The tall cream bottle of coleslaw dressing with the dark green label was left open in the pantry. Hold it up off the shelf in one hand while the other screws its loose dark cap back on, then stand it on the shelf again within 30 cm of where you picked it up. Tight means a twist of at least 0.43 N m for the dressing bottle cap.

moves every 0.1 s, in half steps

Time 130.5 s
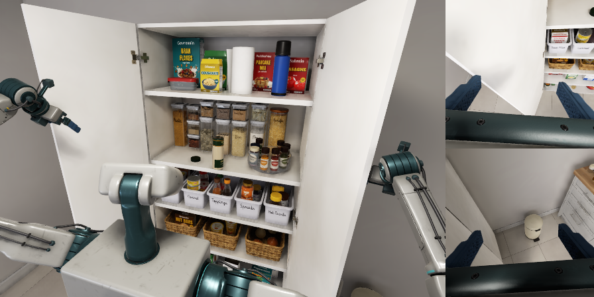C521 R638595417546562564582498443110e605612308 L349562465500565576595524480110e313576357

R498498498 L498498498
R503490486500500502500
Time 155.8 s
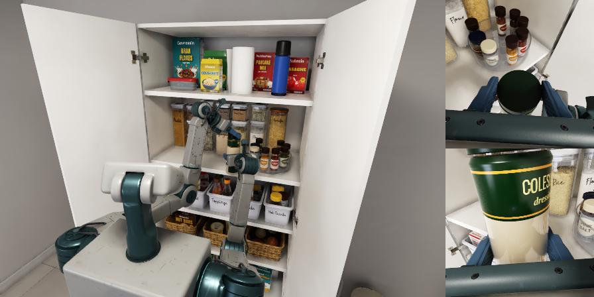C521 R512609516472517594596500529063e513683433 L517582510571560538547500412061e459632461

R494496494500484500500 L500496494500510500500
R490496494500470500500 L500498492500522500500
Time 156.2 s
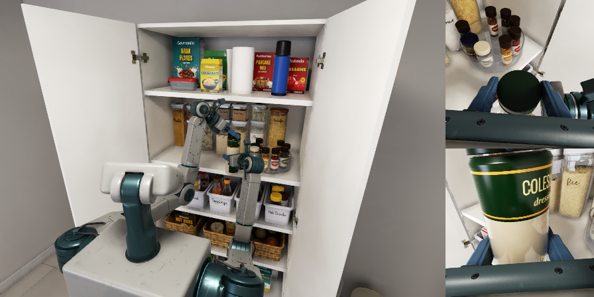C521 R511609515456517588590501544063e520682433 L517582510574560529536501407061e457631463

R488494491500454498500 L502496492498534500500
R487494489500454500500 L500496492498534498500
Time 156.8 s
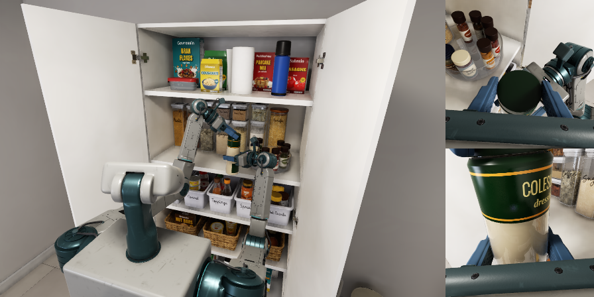C521 R509609513425518563565500576063e536677434 L517582509579560505506500400061e451627467

R491494486502456500500 L498496494498532498500
R491494486502456500500 L498496494500534498500
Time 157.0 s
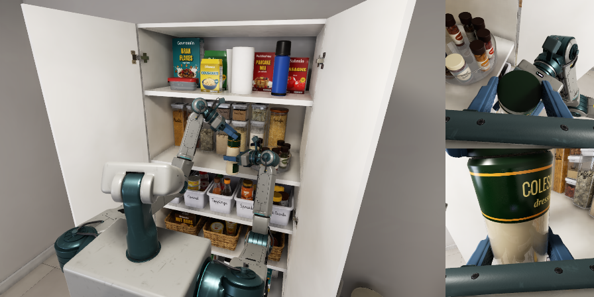C521 R508609513417518553554500584063e538674434 L517582509580560497496499400061e449625468

R493494484502456500500 L498496492500534498500
R491494484502456500500 L496496492500532498500
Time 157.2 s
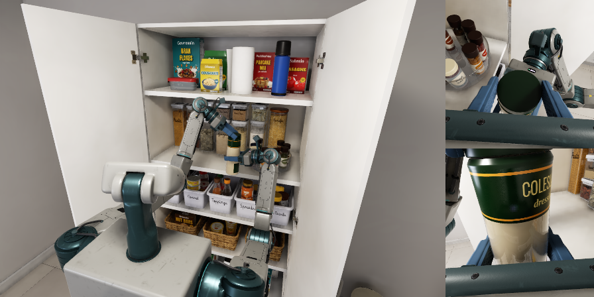C521 R508609512411517541542500591062e540671435 L517582509579560488486499401061e448622468

R493494484502456500500 L496496492500532498500
R493494484502456502500 L496496492500532498500
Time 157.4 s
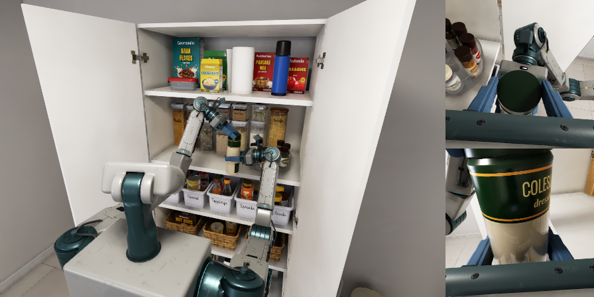C521 R507609511406517529529500596062e541667436 L517582508577560481477499403061e446620469

R495494484502456500500 L496496492500534498500
R495494484502456500500 L496498494500532498500
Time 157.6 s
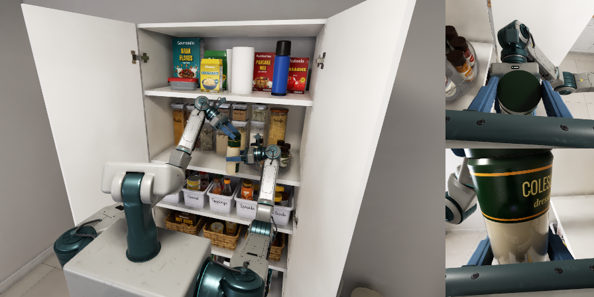C521 R507609510403517516516500599062e541663438 L517582508575560473467499406061e445616469

R495494486500460500500 L496496494500530498500
R495494486500464500500 L496496494500526500500
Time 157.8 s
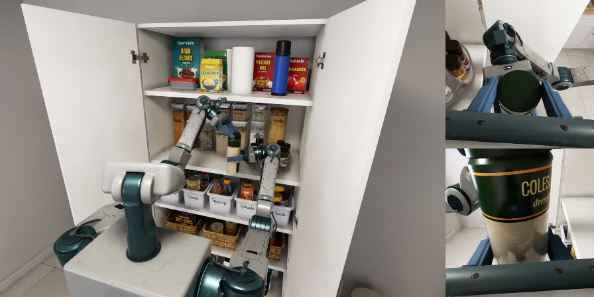C521 R507609509402517505505500600062e541659439 L517582508573560467460498409061e445612468

R495494486502470500500 L496496492500522500500
R495494486502476500500 L496498490502518498500
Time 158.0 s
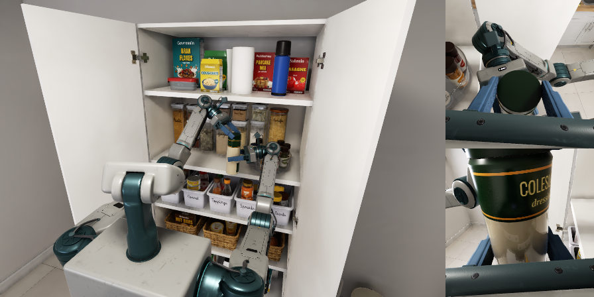C521 R507609509401516498498500600062e541655440 L517582508571560463455498411061e444608467

R495494488502482500500 L496498490502514498500
hold
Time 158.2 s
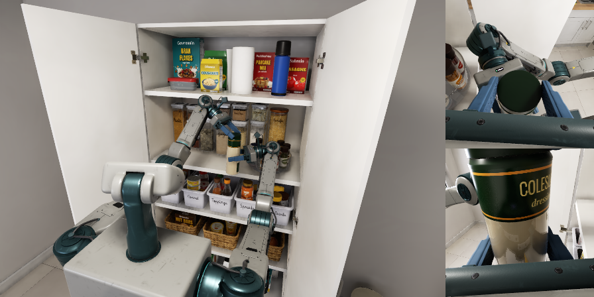C521 R508609509402516494494500600062e540653441 L517582508570560461453498412061e444606467

hold
hold
hold
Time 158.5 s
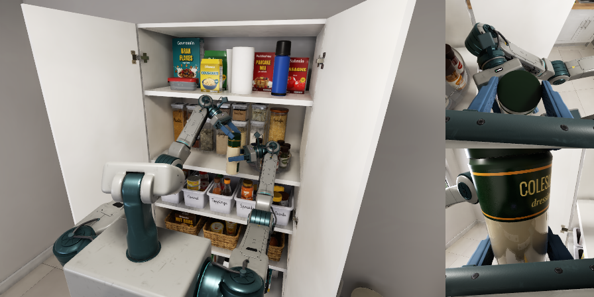C521 R508609509402516494494500600062e540652441 L517582508570560461452498412061e444605467

L496498492502504498527
hold
hold
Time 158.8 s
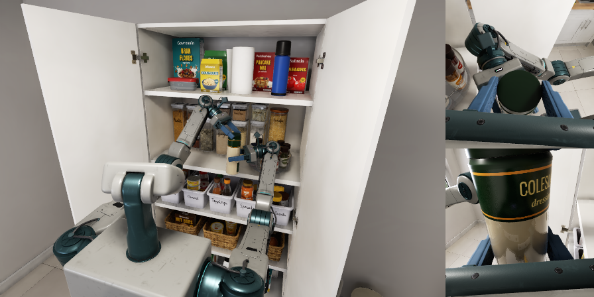C521 R508609509402516494493500600062e540652441 L517582508570560461452498412061e444605467

hold
hold
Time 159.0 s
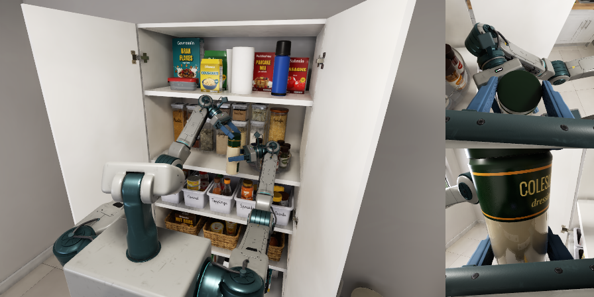C521 R507609508402516493492500600062e540652441 L517582508570560461452498412073e444605467

hold
hold
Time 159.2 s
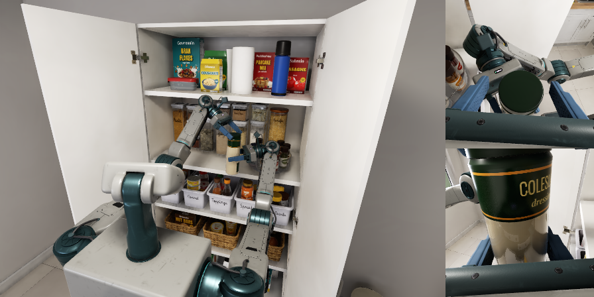C521 R507609508402516491491499600062e540652441 L517582508569560460451499413088e444605467

hold
R498496494 L488496499500498498500
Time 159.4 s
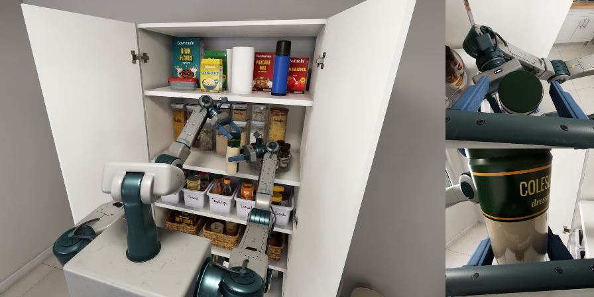C521 R507609508402516491491499600062e540652441 L517582508569560460451499413088e444605467

L472494509498490498500
R496498504500508500500 L453494522498480496500
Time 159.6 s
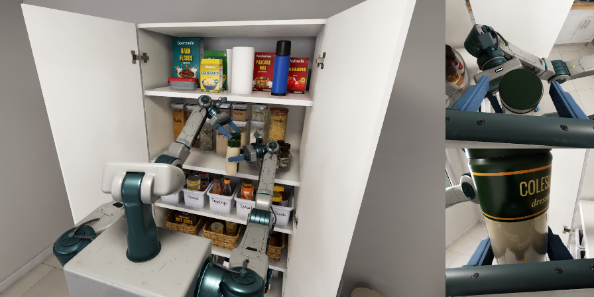C521 R507609508402516492491499600062e540652441 L516582509570559461452499412088e443606468

R491500518500520498500 L433496531498468492500
R484504541500536498500 L415504534498460492500
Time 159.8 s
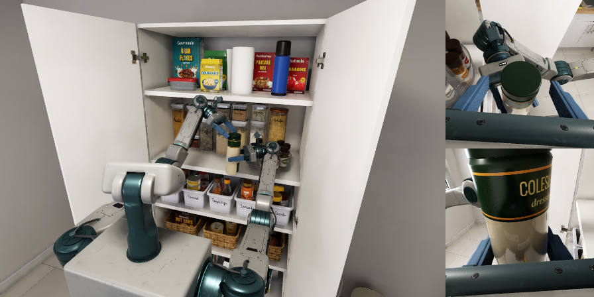C521 R507609509401517496496499600062e540653441 L511581512574558467460499408088e440612470

R479508561500554498500 L403516530498452492500
R477512577500568500500 L397524523500448494500
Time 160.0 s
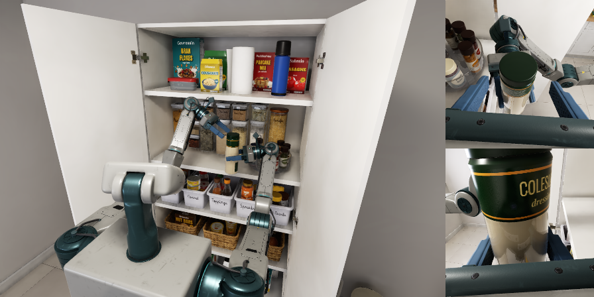C521 R506610515402518510510500600062e539656440 L503583515580556477473499404088e436621474

R480514585500576500500 L397530517500446494500
R480514593500578500500 L406526510500452494500
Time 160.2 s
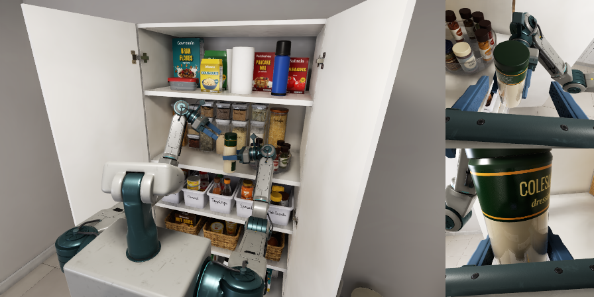C521 R504612523407518531532500595062e537662439 L494585517583554491490500401088e432631476

R481514601502578500500 L424522507500462496500
R479514613502576498500 L448514504500474498500
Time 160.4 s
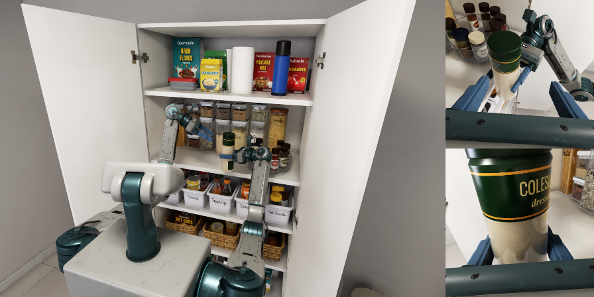C521 R502614532416518552553500585062e532666439 L487588518585553502503500400088e428638477

R478512623500572498500
R476510629500568500500
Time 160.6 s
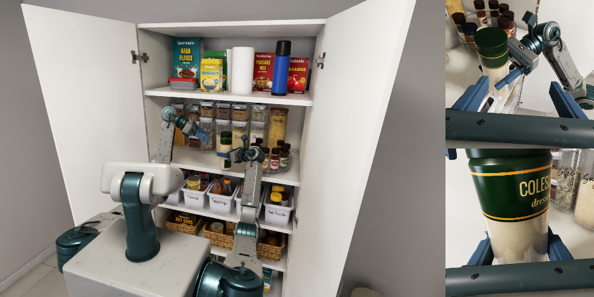C521 R500616542430519569570499572062e525667440 L484589519585553507508500400088e426641477

R476508629500564500500
R477508615502556500500
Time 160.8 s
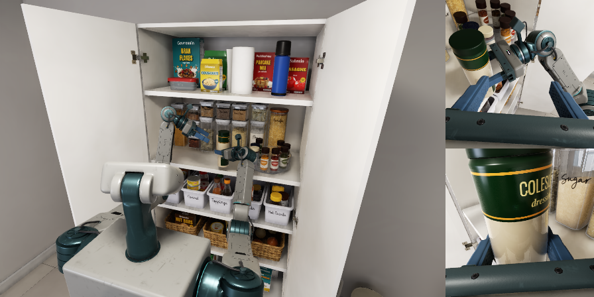C521 R498617555444519581582500557062e517665441 L484589519585553507509500400088e426641477

R480508593502546500500 L500496494
R485510563502532500500
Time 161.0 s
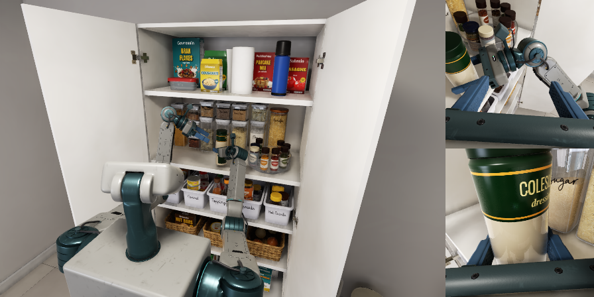C521 R496618564457519588590500544062e512662443 L484589519585553507508499400088e426641477

R491514532500520500500
R496516510
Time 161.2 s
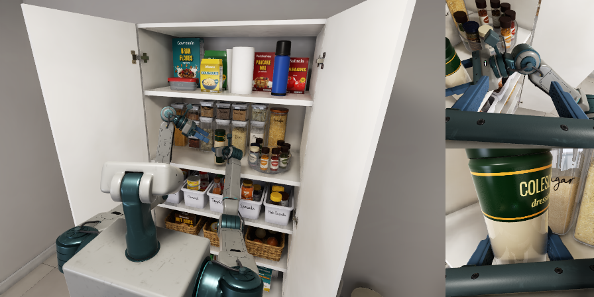C521 R495620569463519591593500538062e509661443 L483589519585553507508499400088e426641477

R502518498
R502514494
